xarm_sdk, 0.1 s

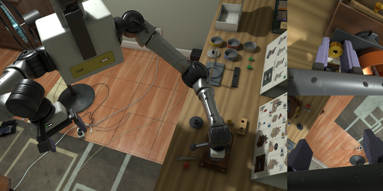R 522 -168 587, 18 19 -96, 4 -98 -18, 94. L 622 318 137, 0 0 -100, -83 55 0, 24. Camera 980 -41 1202, -60 17 -78, 42 90 -14
right.set_servo_cartesian([521.8, -168.2, 587.4, -169.2, -10.9, 0.2])
right.set_gripper_position(850)
left.set_servo_cartesian([621.7, 317.7, 136.6, -179.9, 0.1, -123.7])
left.set_gripper_position(214)

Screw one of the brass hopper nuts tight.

right.set_servo_cartesian([521.5, -168.2, 587.2, -169.2, -10.8, 0.2])
left.set_servo_cartesian([621.7, 317.7, 136.6, -179.9, 0.1, -153.7])
left.set_gripper_position(0)
